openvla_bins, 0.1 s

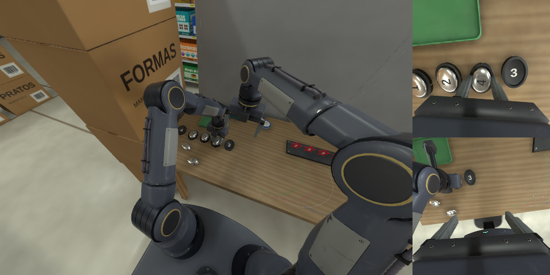R 137 -33 544, 0 64 76, 91 32 -27, 110. L 61 16 818, 0 65 76, 85 41 -34, 43. Camera 1500, 0 -64 -77

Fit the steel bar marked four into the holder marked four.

128 128 128 128 128 128 255 126 121 122 128 128 128 80
